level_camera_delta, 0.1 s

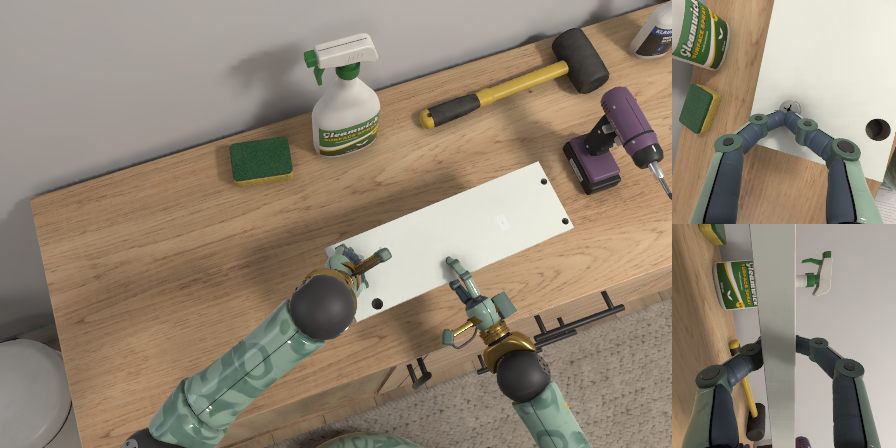R 154 841 244, -52 -9 85, 5 -100 -8, 8, tips 0 -12 96, 0 7 94. L 27 802 236, 23 82 53, 51 37 -78, 0, tips 0 5 95, 0 -3 96. Camera 970, 0 94 34, 100 0 0

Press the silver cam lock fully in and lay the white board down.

R500499500500500500492t500532475i500464456 L501500498500500500500t500497499i500505498
